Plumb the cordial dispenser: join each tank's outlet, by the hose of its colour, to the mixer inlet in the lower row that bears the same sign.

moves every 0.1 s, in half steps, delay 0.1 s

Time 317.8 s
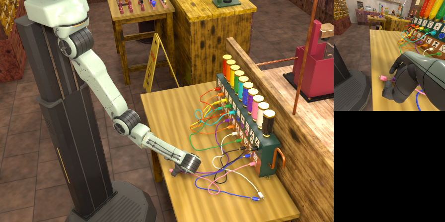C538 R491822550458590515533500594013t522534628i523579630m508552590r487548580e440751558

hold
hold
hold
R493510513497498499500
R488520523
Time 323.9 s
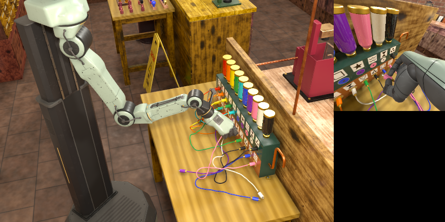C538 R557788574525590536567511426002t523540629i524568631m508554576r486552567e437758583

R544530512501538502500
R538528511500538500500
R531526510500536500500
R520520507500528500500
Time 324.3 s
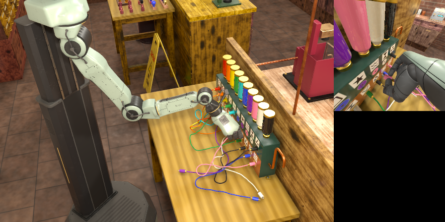C538 R567794576533590528543512410002t523540629i524568631m508554576r486552567e446753587

R514512504500520500500
R506506503501512502500t501520489i504482489
R503502501t500516491i503486492m500501499r500501499
Rt500511493i502490494m500501498r500501498
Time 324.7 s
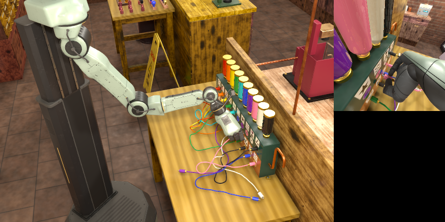C538 R571798577537590523527513405002t523540629i524568631m508554576r486552567e451750590

Rt501510494i502491495m500500499r500500499
hold
Rr500500501
hold
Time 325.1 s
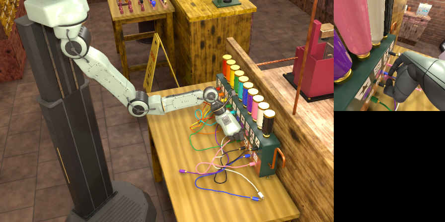C538 R571798577537590523527513405003t521540628i525569631m508554574r486552566e452750590

hold
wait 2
R498500501498502501500
R497498502497510502500
R497496504497516504500
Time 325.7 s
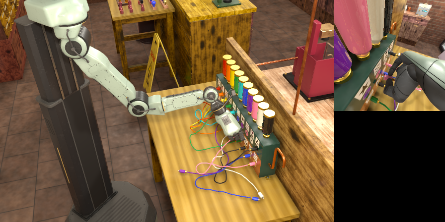C538 R571798577537590522527513404002t521540628i525569631m508554575r486552567e452750590

R499496503496518505500
R501500502496518505500
R500500500497512504500
hold
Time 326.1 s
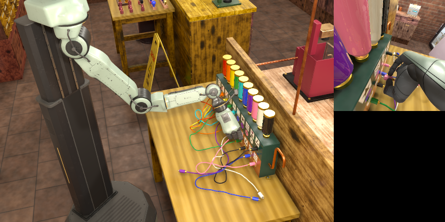C538 R570798577537592515513511401002t521540628i525569631m508554575r486552567e455747592

R498500501
hold
hold
hold
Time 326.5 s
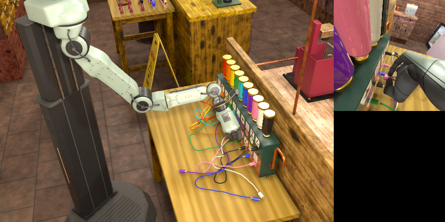C538 R570797577536592514512510401002t521540628i525569631m508554575r486552567e456747593

hold
Rt503510496i501490494m500500501
hold
R505500502501504497500
R516502505502510495500
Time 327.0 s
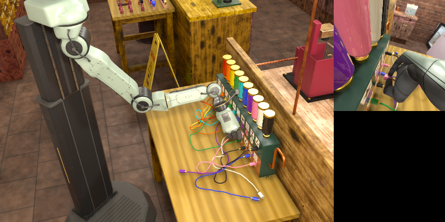C538 R570797577537592514511510401003t522540629i524569631m508554575r486552567e456747593

R517502506503508496500
R514500504501504497500
R510500501
R507500501
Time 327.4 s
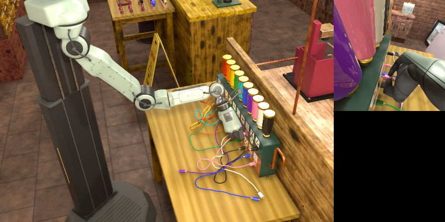C538 R574798578540591513507511401003t522540629i524569631m508554575r486552567e459745594

R508496502t502512494i502489493r500499500
R510494501501500497500t503514493i503487492
R512494505503500496500t503516492i503485491
R512494505502502495500t504518491i503483490
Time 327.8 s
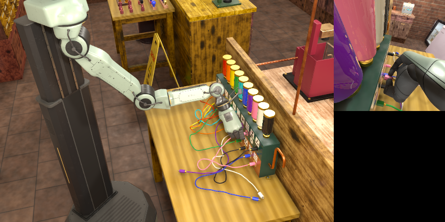C538 R574798578541590513506511401002t521540628i525569631m508554575r486552567e460744594

R511496503t504520489i503481487
R506498503t505521488i504480486
Ri502480486
R504498500
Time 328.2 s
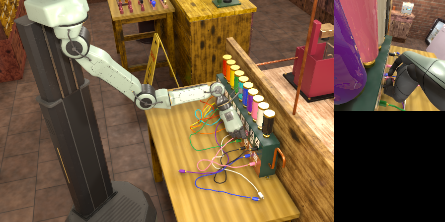C538 R576797579543590513506512401002t522540629i524569631m508554575r486551567e460744594

Ri504480487
hold
hold
hold
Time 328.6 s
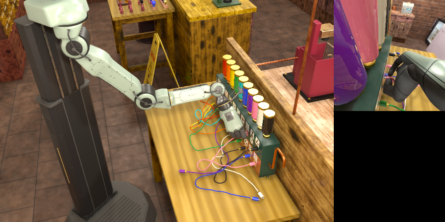C538 R576797579542590513506512401002t523540629i525569631m508554575r486551567e460743594

R497500499
R492500498
R486500496t503520489i503481488
R485500497t502516491i502485491m500500499r500501499
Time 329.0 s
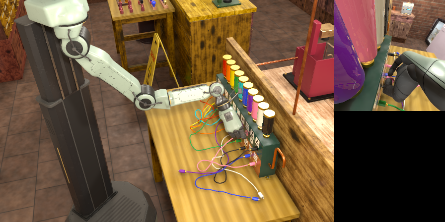C538 R575797579543590513506512401002t524540629i526568631m508554575r486551567e459744594

R489500497t501512494i501489494m500500498
R495500498t501510495i501491495m500500499
Ri502491495
Rm500500501r500500501
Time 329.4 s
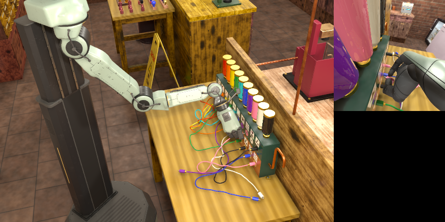C538 R573797578543590513506512401003t524540629i524568631m508554574r486552566e457746594

hold
hold
R490500499
R480502497500498500500
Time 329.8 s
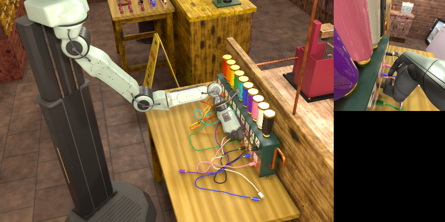C538 R573797578543590513506512401003t524540629i525568631m508554575r486552567e457746594

R470508496499492498500
R463512495499482498500
R460516495497472499500
R459520496497466499500
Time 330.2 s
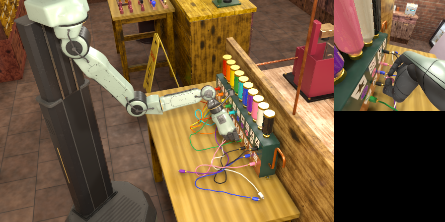C538 R566799578542589517516511402003t524540629i525568631m508554575r486552567e449751592

R459524496497464499500t501511494i502490494m500500501r500499500
R460524497497462499500
R460524497497462499500
R460524497499464498500
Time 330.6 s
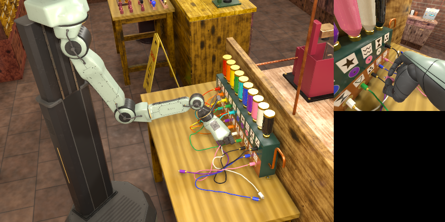C538 R557804577536590525543508410002t524540629i526568631m508554576r486552567e435759589

R462526498499464498500t501513493i501488493
R463528500498462497500t502516492i502486492
R463528500498462497500t502518490i503484490
R462530498499464498500t502520489i503482488
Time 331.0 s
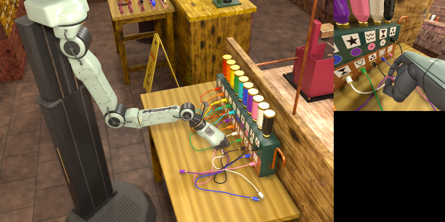C538 R548810577529590533567506426002t524540629i528568631m508554576r486552567e424763586

R465530499499464498500t502521488i501480487
R466532501499462498500t502520488i504482488
R466532501498462497500t502521488i504481488
R468532500498462497500t503522487i504480487
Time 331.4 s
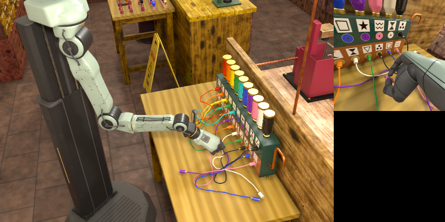C538 R540817578520590539585504448002t523540629i525568631m508554576r486552567e417764584

R469534499499462498500
R472536500499464498500
R478536501499464498500
R484532500499464498500
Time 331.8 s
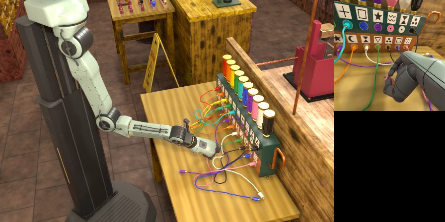C538 R533825578510590542596502474002t523540630i524568631m508554576r486552567e415765583

R493524499501468497500
R497518499501476497500
R497510499499488498500t502524486i505478486
R497504499500496500500t502523487
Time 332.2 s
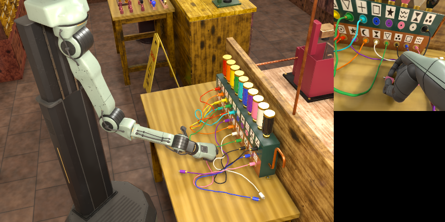C538 R531829578503590544600500495002t524540630i524568631m508554576r486552567e420763579

Rt501517491i503485490m500499503r500499503
Rt500504497i501499497m500498509r500499506
Rt499495500i499510499m500500509r501496509
Rt499493500i496512500m500500507r501497509
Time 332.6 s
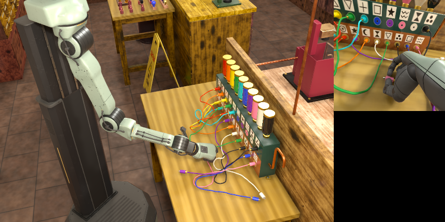C538 R531830578502590544600500496001t523540629i527569630m508552582r486550571e420763579

Rt499491501i496511501m499500506r500499507
Rt500496500i498504501
Ri499500500
Rm500500501
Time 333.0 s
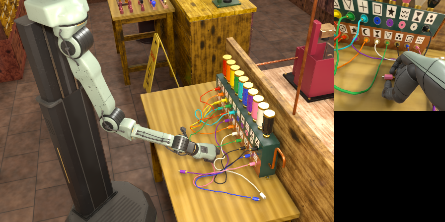C538 R531830578502590544600500495015t522533629i523580631m508553589r486548580e420763579

Rt500501500
hold
hold
R504504500498486501500
R507508501498472501500
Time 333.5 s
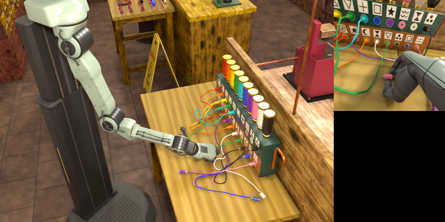C538 R530830578501590544600500497013t523534629i523580631m508552589r486548580e420763579

R509508500500468500500
R507506501500468500500t499501500i500498500
R505506502500468500500t500504500i501495500
R505506502500472500500
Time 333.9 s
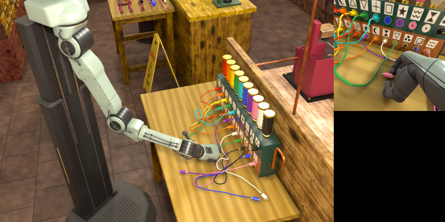C538 R532832578491590542598500521012t522534629i523579631m508552589r486548580e430760575

R503504501501484502500i501495500
R503504501501494502500t499502500i500495500
Rt499502500i500495500
Rt499502500i500495500
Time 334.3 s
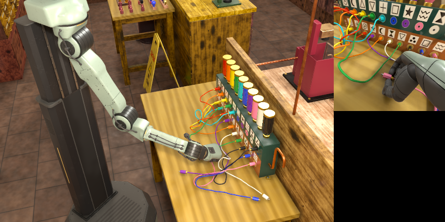C538 R532832578486590541595500532006t523538629i524572631m508552589r486548580e437756571

R498502501t499503500i501495500
Rt500502499i501496498
Rt500511495i502488494m500500497r500500497
Rt502519490i504481488m500500496r500500496
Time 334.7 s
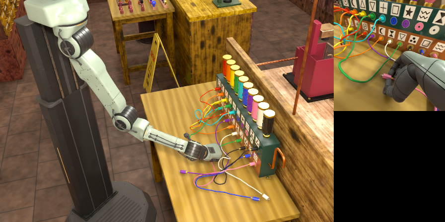C538 R532832578486590541595500532003t523539629i525569631m508552589r486548580e437756571

R500502500
Rm500500496r500500497
Rt501515493i503486492m500500496r500500497
Rt501514494i503486493m500500496r500500497
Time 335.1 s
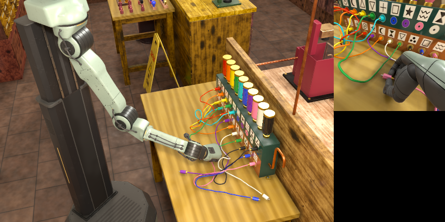C538 R532832578486590541595500532001t523540628i525568630m508553584r486549575e437756572

Rt501515493i503486492m500500496r500501497
Rt502517492i502483490m500500496r500501497
R500500500t502520490i499482489r500501497
R500490500t503522488i500480487m500500497r500501497
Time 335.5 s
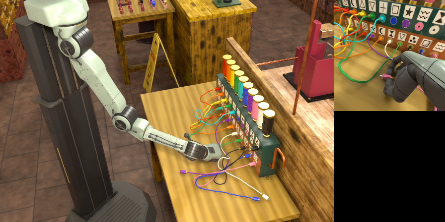C538 R532832579486590541595500531001t522540628i528568630m508553579r486549571e437756572

R500476500t503521489i502481488m500501497r500501497
R500460500500508500500t503517492i503484491
R499448498500516500500t502512495i502488494m500501497r500501498
R500438500500526500500t502511495i502489495r500502498
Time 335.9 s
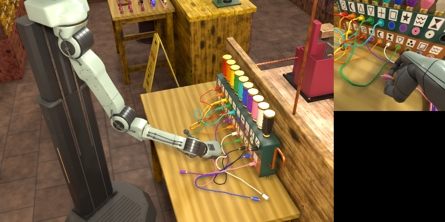C538 R532825578488590542596500527001t521540628i525568630m508554576r486551568e434758573

R500436500499534503500t503514494i503487493m500501500r500501499
R500436500500536504500t503516492i503485491
R502436499500536504500t503518491i503483490r500500501
R504436500501536502500t504520489i501481488
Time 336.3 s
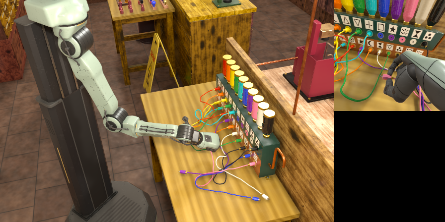C538 R533811578497590543600502502002t521540629i527567631m508555575r486552566e424762577

R506436499501536502500t504522488i502480487
R506436499500538504500
R509436500500538504500
R513436499501536502500
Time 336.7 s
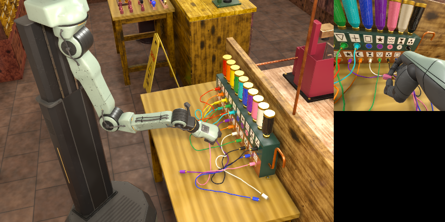C538 R534797578508590542596504473002t521540628i525567630m508555575r486552567e419764581

R517438497501536502500
R523440496501536502500
R532446496502536503500
R543462494502536503500
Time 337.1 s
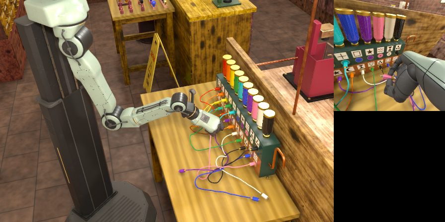C538 R539783577518590540585506447002t521540628i525567630m508555575r486552567e421763583

R554480495501536502500
R556504498501536502500
R556522501501536502500
R551536501501538502500
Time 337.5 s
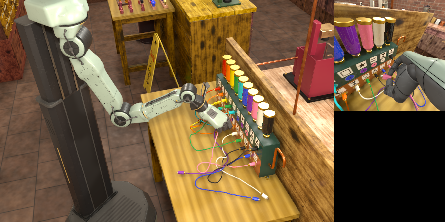C538 R551781576527590535567508426002t521540628i525567630m508555575r486552567e431760584

R549542502501538502500
R546546504501536502500
R542548506501536502500
R535546505500538500500
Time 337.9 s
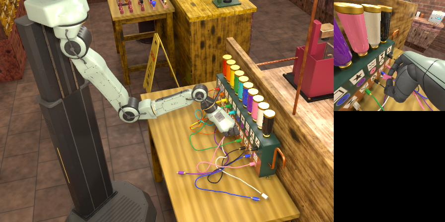C538 R562790576534590527543511410002t521540628i525567630m508555575r486552567e441756587

R529540507500538500500
R522530506503530501500
R516520505503522501500
R508510502500514500500t505521489i503481489
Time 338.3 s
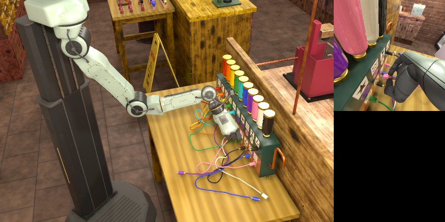C538 R569798577540590519519512403002t521540628i525567630m508555575r486552567e450751591

R503504501t505517492i503485492m500500499r500500499
R500500500500502500500t504513494i501489494
Rt503511495i502491495
hold
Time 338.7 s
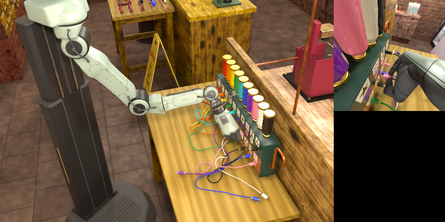C538 R570799577541590517515512402002t522540629i524568631m508555574r486552566e452750592

Ri502490495m500500501r500500501
hold
R507498501499504503500
R515496503497510504500
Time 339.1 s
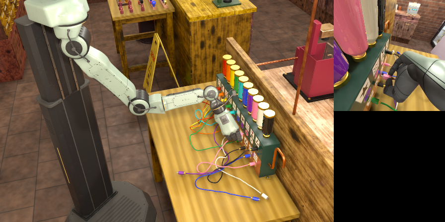C538 R570799577540590517514512402003t522540629i525568631m508555575r486552567e452750592

R516496505497508504500t502512495i502489494
R511498503t502511496i502490495
R505498502
R505498502
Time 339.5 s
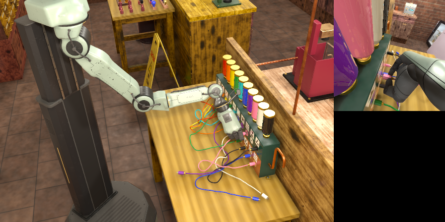C538 R573798578539591514510511401003t522540629i525568631m508555575r486552567e457746593

R506500503501502497500t503511495
R508500502t503512495i502488494
R508500502501502497500t503514493i502486492
R509498504501502497500t504516492i503484491
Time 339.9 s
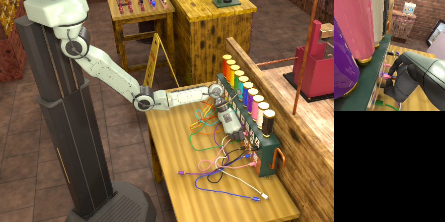C538 R574798578540590514508511401002t521540628i525568631m508555575r486552567e458745593

R510500506501502497500t504518491i503483490
R512500505t505520490i504481489
R512500505t506522489i505479487
R515500506501500497500
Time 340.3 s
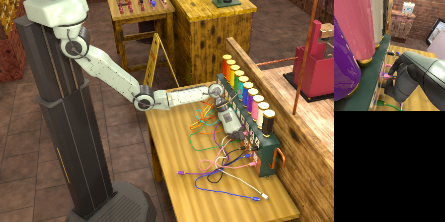C538 R574798578542590514507512401002t520541628i525568631m508555575r486552567e459745594

R517498506501502497500
R517498506
R520498507
R523500508t506521489
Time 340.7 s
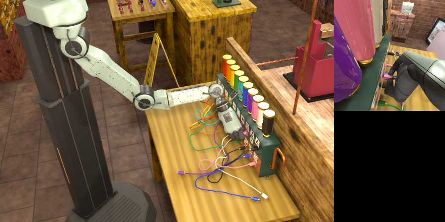C538 R575798579543589513506512401001t519541628i524568631m508555575r486552567e459744594

hold
hold
R506500503
R498500501t504516492i503484491
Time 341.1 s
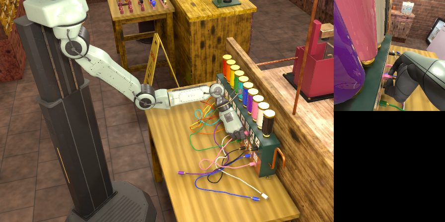C538 R576798579543589513506512401001t519541628i524568630m508555575r486552567e460744594

R498502501t501506497i501494497
R498500501500500500500t499500500i499500500
R499500498t499499500i499500500
Ri500500499
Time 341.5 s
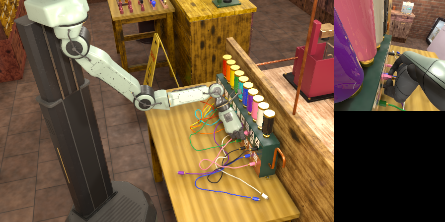C538 R575798579544589514506512401004t520539629i524569631m508555575r486552567e459745594

Rt500499499i500500499
Rt500498499i500502499
Rt501494501i499508500m500499504r500498503
Rt502494501i499509500m500499507r500497507
Rt502497500i499506500m500500507r500497508
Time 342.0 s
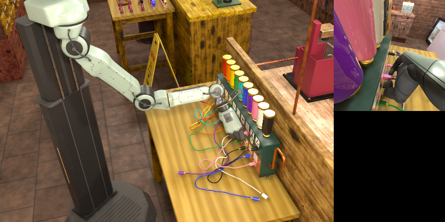C538 R575798579543589514506512401011t520534629i524575630m508554578r486551569e459745594

Rt502501500i500501500m500500507r500498508
Rt501503500m500499506
Rm500499505r500500504
Rm500499504
